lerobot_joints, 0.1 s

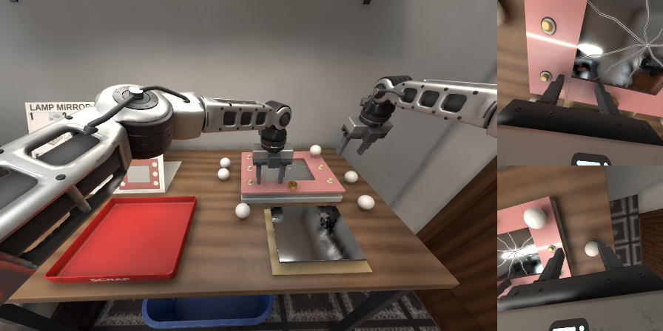R joints 105 29 -115 48 -71 72 9, 644 -285 892, 25 4 -97, 13 -99 0, 62. L joints 101 -3 -113 52 113 -79 58, 537 -17 832, 0 0 -100, 13 -99 0, 58. Torso joints 287. Base. Head 6 36. Camera 125 9 1176, 81 8 -58, 10 -100 0
{"right_j1.pos": 105.3, "right_j2.pos": 29.1, "right_j3.pos": -114.9, "right_j4.pos": 48.3, "right_j5.pos": -70.5, "right_j6.pos": 72.1, "right_j7.pos": 8.6, "right_grip.pos": 57, "left_j1.pos": 100.6, "left_j2.pos": -2.8, "left_j3.pos": -112.8, "left_j4.pos": 51.8, "left_j5.pos": 113.1, "left_j6.pos": -78.8, "left_j7.pos": 57.9, "left_grip.pos": 53, "t1.pos": 286.5, "forward.pos": 0.0, "left.pos": 0.0, "turn_left.pos": 0.0, "pan.pos": 5.7, "tilt.pos": 35.5}

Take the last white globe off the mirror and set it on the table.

{"right_j1.pos": 103.9, "right_j2.pos": 24.6, "right_j3.pos": -114.0, "right_j4.pos": 46.9, "right_j5.pos": -73.3, "right_j6.pos": 64.0, "right_j7.pos": 12.8, "right_grip.pos": 57, "left_j1.pos": 99.2, "left_j2.pos": -2.9, "left_j3.pos": -113.4, "left_j4.pos": 51.6, "left_j5.pos": 112.6, "left_j6.pos": -77.7, "left_j7.pos": 57.7, "left_grip.pos": 53, "t1.pos": 285.6, "forward.pos": 0.0, "left.pos": 0.0, "turn_left.pos": 0.0, "pan.pos": 5.7, "tilt.pos": 35.5}
